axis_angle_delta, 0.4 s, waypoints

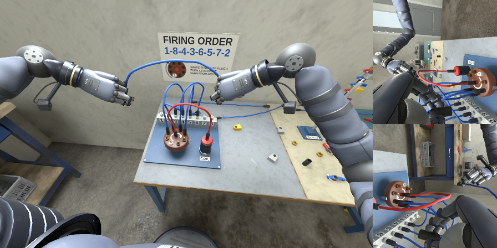R 543 3 331, 58 32 -75, -55 83 -8, 10, tips 14 31 125, 24 55 126, 7 56 126, -10 43 56, -22 42 51. L 459 315 332, 65 -22 -73, 31 95 -2, 10, tips 14 -31 124, 24 -55 126, 6 -56 126, -10 -43 56, -22 -42 50. Base. Camera 127 19 638, 65 16 -74, 24 -97 0

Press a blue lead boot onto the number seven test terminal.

right position: 5.2 -1.3 -6.9; rotation: 0.57 -0.65 -0.49 4.5; gripper: 0.0; thumb: 0.2 2.1 -0.7; index: -0.3 -1.1 -0.4; middle: -0.1 -0.9 -0.4; ring: 0.0 0.0 0.0; little: 0.0 0.0 0.0
left position: -1.7 -3.9 -6.5; rotation: -0.78 -0.58 0.24 2.6; gripper: 0.0; thumb: 0.2 -1.9 -0.6; index: -0.2 1.1 -0.4; middle: 0.0 0.7 -0.4; ring: 0.0 0.0 0.0; little: 0.0 0.0 0.0
base: 0.0 0.0 0.0
